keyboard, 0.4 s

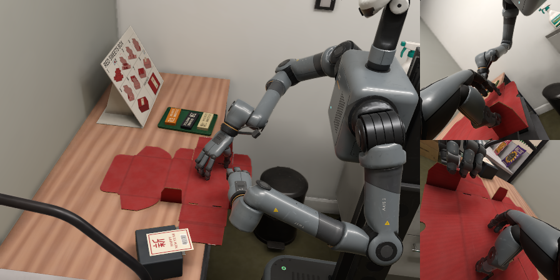R 76 914 1153, -1 100 0, -77 -1 -64, 77, tips 17 -1 123, 28 94 125, 6 93 124, -17 95 121. L 143 857 993, -5 78 62, 5 62 -78, 52, tips 16 -12 124, 27 -80 124, 6 -80 125, -16 -81 121. Base. Camera 931, 3 56 82, 100 -6 0

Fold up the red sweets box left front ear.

L> d6 f24 w37 x3 thumb 0 -1 0
